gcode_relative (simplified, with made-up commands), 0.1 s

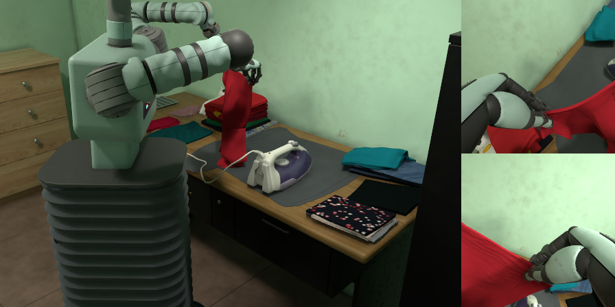R 372 304 347, 5 44 -90, 87 43 26, 0, tips 13 36 105, 19 45 106, 3 41 105. L 285 460 368, 0 -16 -99, -82 -57 9, 0, tips 13 -35 106, 20 -44 106, 4 -35 104. Camera 331 -1213 788, -2 91 -42, 100 2 -1

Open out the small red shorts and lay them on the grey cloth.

T1 G91 G1 X6.8 Y5.9 Z-4.3 A0.8 B-0.9 C1.1 S0.0
T2 G91 G1 X4.4 Y5.1 Z-5.8 A0.1 B-0.8 C0.4 S0.0
